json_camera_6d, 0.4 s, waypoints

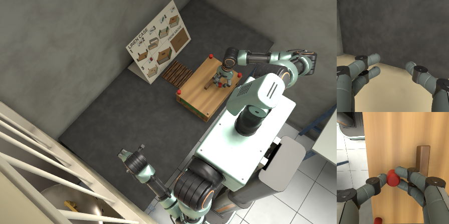R 287 -154 1571, -6 47 88, -79 -56 24, 11, tips 0 -16 145, 12 11 146, -12 13 147. L -183 220 1320, -25 10 96, 76 63 13, 40, tips 0 29 145, 12 -28 147, -12 -28 147. Base. Camera 2368, -2 -38 -93
{"right": {"position": [0.287, -0.154, 1.571], "rotation": [-0.610, 0.679, -0.409, -0.790, -0.562, 0.245], "gripper": 0.011, "thumb": [0.000, -0.016, 0.145], "index": [0.012, 0.011, 0.146], "middle": [-0.012, 0.013, 0.147]}, "left": {"position": [-0.183, 0.220, 1.320], "rotation": [0.597, -0.767, 0.237, 0.762, 0.634, 0.130], "gripper": 0.040, "thumb": [0.000, 0.029, 0.145], "index": [0.012, -0.028, 0.147], "middle": [-0.012, -0.028, 0.147]}, "base": [0.000, 0.000, 0.000]}

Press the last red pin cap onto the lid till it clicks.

{"right": {"position": [0.233, -0.041, 1.524], "rotation": [-0.611, 0.676, -0.412, -0.790, -0.559, 0.253], "gripper": 0.000, "thumb": [0.000, 0.001, 0.137], "index": [0.012, -0.002, 0.140], "middle": [-0.012, -0.005, 0.139]}, "left": {"position": [-0.184, 0.221, 1.320], "rotation": [0.597, -0.767, 0.236, 0.762, 0.634, 0.131], "gripper": 0.040, "thumb": [0.000, 0.029, 0.145], "index": [0.012, -0.028, 0.147], "middle": [-0.012, -0.028, 0.147]}, "base": [0.000, 0.000, 0.000]}
